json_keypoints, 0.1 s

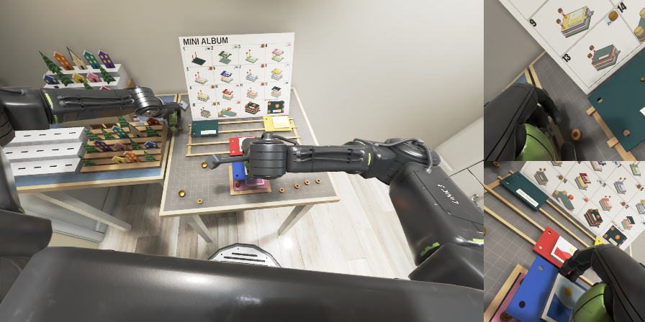R 382 10 90, 2 0 -100, 99 17 2, 62, tips 15 8 124, 24 85 126, 7 85 125, -10 42 56, -22 42 51. L 584 309 29, 0 0 -100, -100 -7 0, 12, tips 18 -28 106, 17 -67 108, 7 -43 74, -10 -40 66, -21 -39 59. Base. Head 5 57. Camera 93 9 550, 55 5 -84, 9 -100 0
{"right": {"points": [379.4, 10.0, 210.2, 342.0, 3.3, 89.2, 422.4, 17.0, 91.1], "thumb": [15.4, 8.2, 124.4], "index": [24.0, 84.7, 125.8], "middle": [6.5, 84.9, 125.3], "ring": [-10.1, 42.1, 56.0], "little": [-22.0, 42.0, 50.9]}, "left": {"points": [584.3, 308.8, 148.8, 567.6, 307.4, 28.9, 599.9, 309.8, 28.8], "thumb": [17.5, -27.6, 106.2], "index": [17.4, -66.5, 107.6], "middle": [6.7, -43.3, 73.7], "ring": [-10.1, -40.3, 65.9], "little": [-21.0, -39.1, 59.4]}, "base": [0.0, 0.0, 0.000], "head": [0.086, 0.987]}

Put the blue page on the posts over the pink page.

{"right": {"points": [376.1, 11.0, 204.6, 345.6, 5.5, 84.0, 411.3, 16.8, 85.3], "thumb": [16.5, 21.3, 123.4], "index": [23.6, 79.2, 125.7], "middle": [6.3, 78.4, 124.5], "ring": [-10.5, 41.6, 56.6], "little": [-21.5, 41.6, 51.2]}, "left": {"points": [585.3, 309.1, 142.0, 569.6, 307.9, 22.0, 601.4, 310.1, 22.0], "index": [17.0, -66.1, 107.5], "middle": [6.6, -43.2, 73.6], "ring": [-10.1, -40.3, 66.1], "little": [-21.5, -39.1, 58.7]}, "base": [0.0, -0.1, 0.000]}
